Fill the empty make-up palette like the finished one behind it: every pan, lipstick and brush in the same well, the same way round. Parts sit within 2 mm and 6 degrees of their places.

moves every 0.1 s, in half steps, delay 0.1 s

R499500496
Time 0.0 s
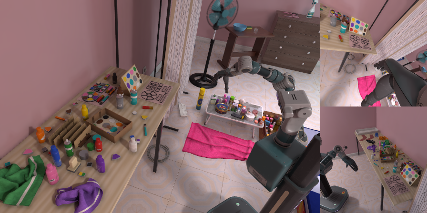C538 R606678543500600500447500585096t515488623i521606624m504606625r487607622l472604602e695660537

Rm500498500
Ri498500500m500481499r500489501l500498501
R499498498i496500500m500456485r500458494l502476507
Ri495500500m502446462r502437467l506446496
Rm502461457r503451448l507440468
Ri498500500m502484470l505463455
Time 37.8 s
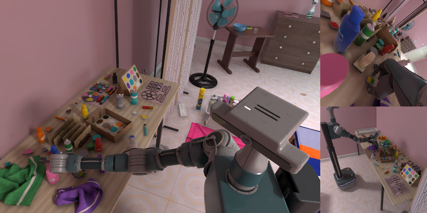C538 R425740422514599497522500598018t515524624i515569625m506544574r490540566l479539559e497686399

R502510499
R502510499
R502498499
Rt500503500i500498500
Rt501507499i501494499m500500497r500500497l500500497
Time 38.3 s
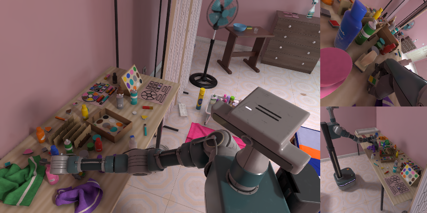C538 R425742422514599497522500598018t515524624i515569625m506544574r490540566l479539559e497686398

R503498497i501494499l501500497
Rt500505499m500500497r500500497
Ri500497500m500500497r500500497l501501498
Rm500500497l500500498
Rt500500501i499500500m500500497r500501497l500500498
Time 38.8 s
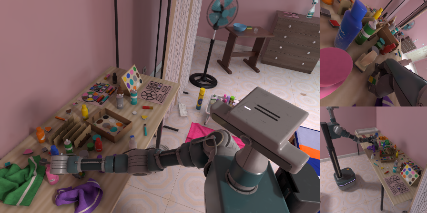C538 R425742422514599497522500598008t515531623i516564624m507544570r490540562l479539556e497686399

R504496499i500499500l500501499
R502494499t500502500r500501499
Ri500498500r500501500
hold
Ri500497500m500500501
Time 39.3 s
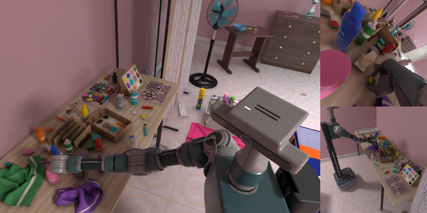C538 R425741422514599497522500598008t515531624i516564625m507544567r490541560l479541554e497686399

R503498497t500502500
hold
Rt500503500i500497499
Rt500504499i500496499
hold
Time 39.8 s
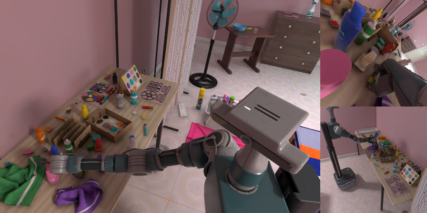C538 R425741422514599497522500598008t515531624i515563625m507544568r490541560l479541554e497686399

hold
hold
hold
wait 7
R504484499
R504468499500498500500
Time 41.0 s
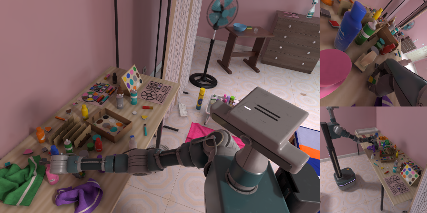C538 R425741422514599497522500598007t515531624i515563625m507544568r490541560l479541554e497686399

R509448503500494500500
R517436507500492500500
R521432512500490500500
R520434508500486500500e518514515
R520436508500486500500e514530472
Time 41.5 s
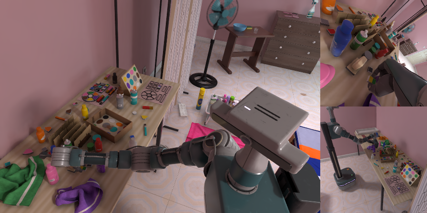C538 R428729424514599498517500599007t515531624i515563625m507544568r490541560l479541554e501688405

R528428514500482500500e515542438
R541418522500478500500i501495499e517540436
R561424537502466499500t500504499i501494498m500500499e537542477
R579444548502456499500t500505499e561546526
R585466554502452499500t500506499i501494498m500500498r500500499l500500499e572548539
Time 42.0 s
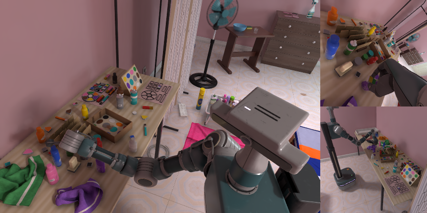C538 R436711429513599499498501600007t515531624i516562625m507544568r490541560l479541554e506697396

R580476549502452499500r500501498e566542522
R568480539501458497500m500501498l500500498e553534501
R558482534502464499500e545524508
R547486527500472500500
R539490523500478500500i500495499
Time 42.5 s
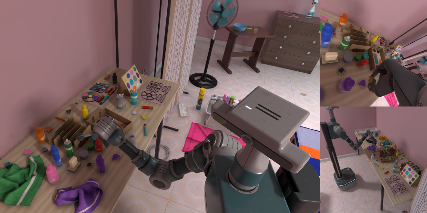C538 R455704442512599505460500592008t515531624i516562625m507545565r490542558l478541552e522707401

R523492513502486499500t500505499i500496499
Rt500504499i500497499m500499501l500500501
R502498499m500499502r500499501l501500502
Rt501503499r500499502
hold
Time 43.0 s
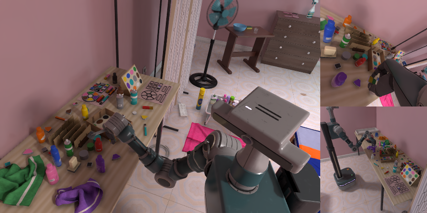C538 R460703445512599508450499587007t515531624i515563625m507544566r490542558l478541553e527709404

R503498497 B500499500
B500496500
B499491500
B499487500
B498482500
